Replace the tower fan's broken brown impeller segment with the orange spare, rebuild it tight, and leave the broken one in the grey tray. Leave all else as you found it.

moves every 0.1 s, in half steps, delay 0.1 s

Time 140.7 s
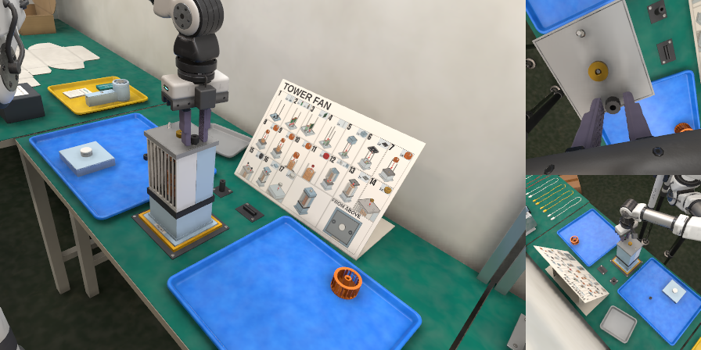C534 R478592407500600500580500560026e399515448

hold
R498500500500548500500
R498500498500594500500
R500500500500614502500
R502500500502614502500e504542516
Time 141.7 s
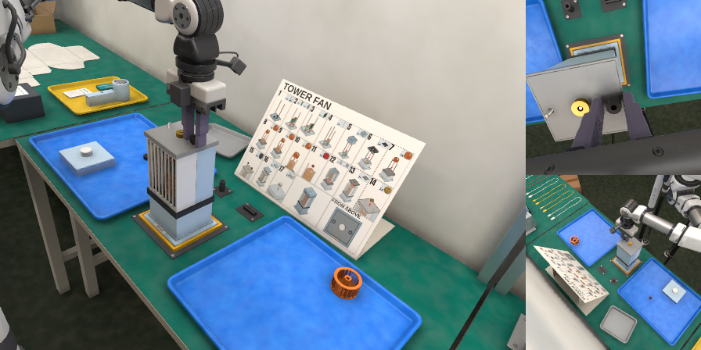C534 R478592407500600500567500426026e399528452

R500500498500616502500e503536510
R500500500500616502500
R500500500500614500500
R500500500500614500500
R500500500500614502500
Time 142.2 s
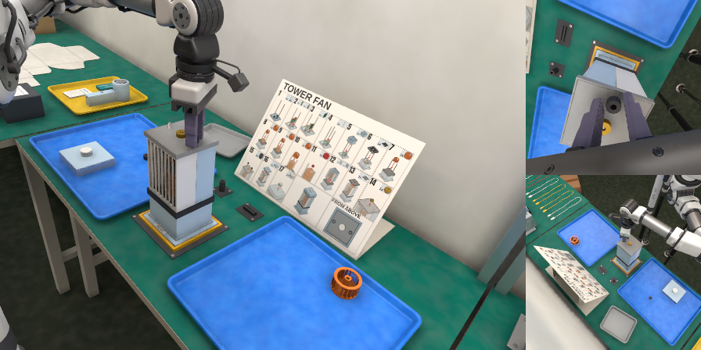C534 R478592407500600500470500404026e400536454

R500500500502616502500e505530505
R500500500500616502500
R500500500500616502500
R500500500500614502500
R500500500500614500500
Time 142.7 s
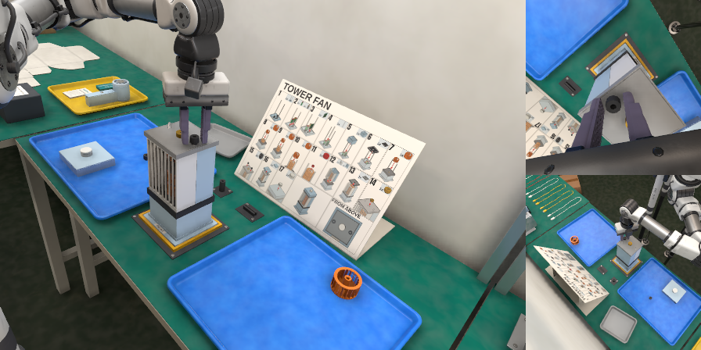C534 R477592407500600500403500478026e402544455

R500500500500616500500e496490499
R500500500502616502500
R500500500502614502500
R500500500500614502500
R500502502500608502474e494488501
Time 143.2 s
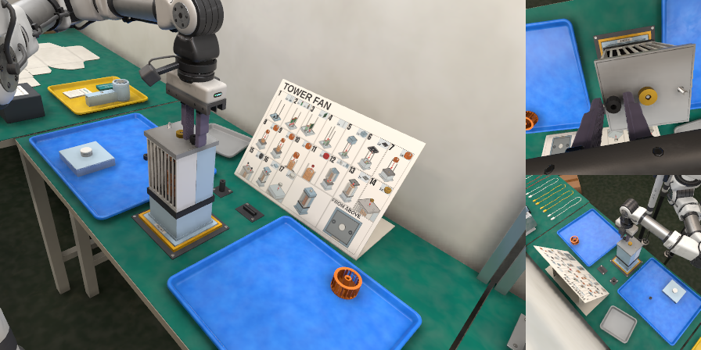C534 R478592407500600500431500573026e402545455

R500500500500568500500e493468497
hold
R500500500500500500500
R500500500500494500500
R500500500500492500500
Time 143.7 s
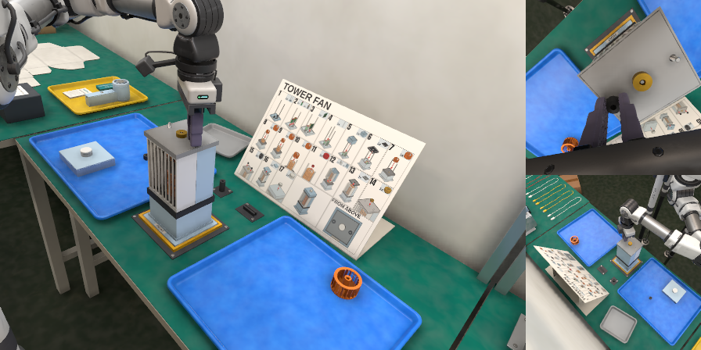C534 R478592407500600500464500593015e401542455

R500500500500484500500
R500500500500448500500
R500500500500410500500
R500500500500390498500
R500500500500388498500
